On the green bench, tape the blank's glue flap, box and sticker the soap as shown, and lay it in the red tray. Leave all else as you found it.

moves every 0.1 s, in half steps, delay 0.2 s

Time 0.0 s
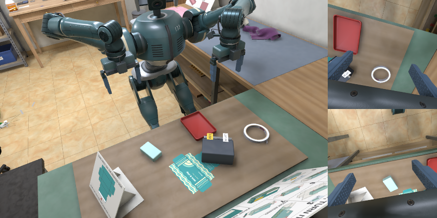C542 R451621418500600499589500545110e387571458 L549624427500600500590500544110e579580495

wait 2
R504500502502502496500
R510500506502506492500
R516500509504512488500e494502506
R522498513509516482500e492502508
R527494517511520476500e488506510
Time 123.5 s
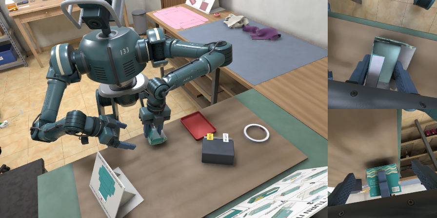C542 R451658386562574526461500592110e359657402 L472666394483598493591518538045e546607441

R490494498491500520500 L502518500504500488500
R494496498493500516500 L502520502
R496498500496500510500 L500514502
R498498500
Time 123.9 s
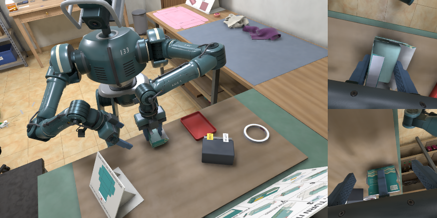C542 R448656386549585521461500592110e361650397 L473669394500600500592500539045e537604432

hold
hold
hold
L500500500502500500540
L500500500502500500540
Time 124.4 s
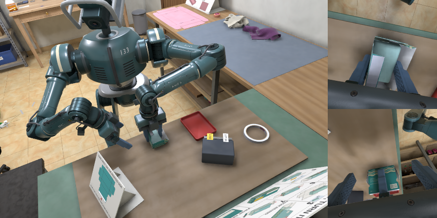C542 R448656386546587519461500592110e362648396 L473670394500600499592500539045e537605432

L500500500500500500539
hold
hold
hold
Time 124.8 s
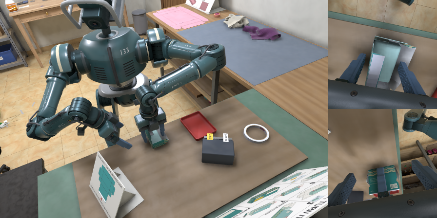C542 R448656386546587519461500592110e362648396 L473670394500600500592500539069e537605432

hold
hold
L500498500
L502492500
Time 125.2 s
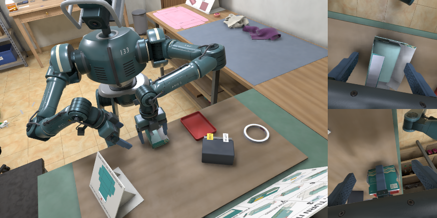C542 R448656386546587519461500592110e362648396 L473670394500600500592500539090e537605432

L506486502
L508482504e506484510
L510490504
L508512504
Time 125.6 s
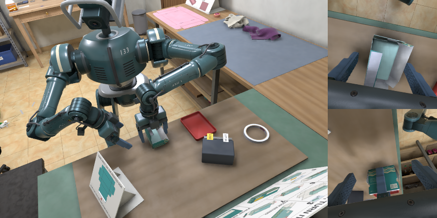C542 R448656386546587519461500592110e362648396 L474668394500600500592500539090e538604433

L504526502
L498528498
L490516496
L486502496
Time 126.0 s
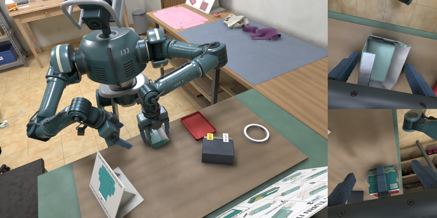C542 R448656386546587519461500592110e362648396 L475670395500600500592500539090e539604434

L484490493
L484486491
L486490494
hold
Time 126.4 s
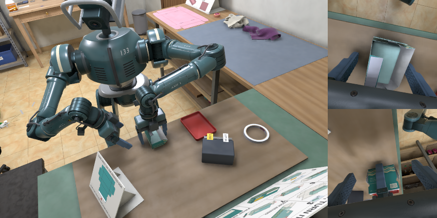C542 R448656386546587519461500592110e362648396 L472671394500600500592500539090e537605432

hold
hold
L504506502500500500476
L508512504
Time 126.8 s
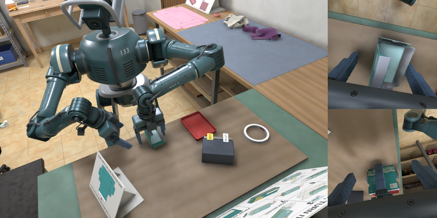C542 R448656386546587519461500592110e362648396 L471670393500600500592500539090e535604431

L508512504502502496500
L506508502502502494500
L502504502502500494500
hold
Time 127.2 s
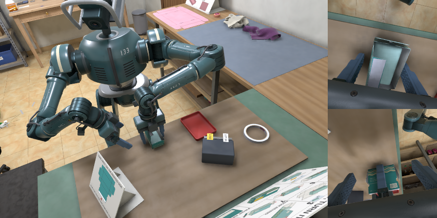C542 R448656386546587519461500592110e362648396 L472672394502600501592498538066e536605431

L500500500
hold
hold
hold
L500500500500500500495
